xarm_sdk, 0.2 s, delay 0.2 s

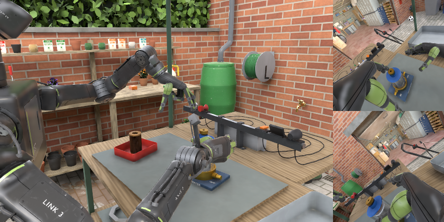R 625 -20 221, 21 96 -21, 98 -21 0, 96, tips 15 -12 123, 21 105 124, 4 106 125, -13 107 122, -28 104 102. L 555 122 299, -4 -19 -98, -99 17 1, 96, tips 16 13 123, 24 -106 124, 6 -106 125, -10 -40 66, -22 -38 59. Base. Camera 255 -746 540, 28 92 -26, 96 -29 -3
right.set_servo_cartesian([624.6, -20.0, 221.1, 179.0, -78.2, 78.9])
right.set_gripper_position(850)
right.move_thumb(15.4, -12.3, 122.7)
right.move_index(20.9, 105.0, 124.5)
right.move_middle(3.9, 106.4, 125.3)
right.move_ring(-12.8, 106.7, 121.8)
right.move_little(-27.7, 104.1, 102.4)
left.set_servo_cartesian([555.5, 121.7, 299.5, 179.6, -11.1, -99.7])
left.set_gripper_position(850)
left.move_thumb(15.6, 12.5, 122.9)
left.move_index(24.1, -105.7, 124.3)
left.move_middle(6.2, -106.3, 125.4)
left.move_ring(-10.3, -40.3, 65.7)
left.move_little(-21.6, -38.5, 59.1)
base.move(0.0, 0.0, 0.0)

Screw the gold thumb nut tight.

finish()
